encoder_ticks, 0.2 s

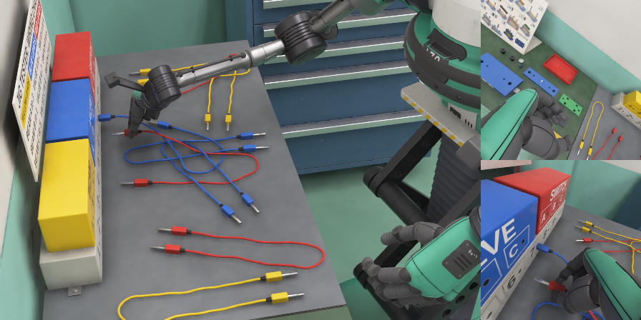R joints 30 35 -20 78 -3 -91 120, 547 -475 46, 36 -10 -93, -27 -96 0, 2, tips 15 35 124, 16 60 126, 7 45 63, -10 43 56, -22 41 52. L joints 53 112 -52 127 119 -36 63, 422 304 318, 14 -81 -57, -81 -42 40, 25, tips 15 -26 124, 21 -67 126, 4 -67 125, -12 -68 122, -27 -69 109. Torso joints 271. Base. Camera 804 769 939, -30 -72 -62, -91 41 -3
2389,2446,1823,2930,2014,1018,3415,2,15,35,124,16,60,126,7,45,63,-10,43,56,-22,41,52,2653,3325,1456,3490,3399,1644,2768,25,15,-26,124,21,-67,126,4,-67,125,-12,-68,122,-27,-69,109,271,0,0,2048

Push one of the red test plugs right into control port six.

2396,2446,1823,2921,2020,1022,3404,0,16,45,121,18,49,123,7,45,63,-10,43,56,-22,41,51,2653,3325,1456,3490,3399,1644,2768,26,15,-26,124,21,-66,126,4,-67,125,-12,-68,122,-27,-70,109,271,0,0,2048
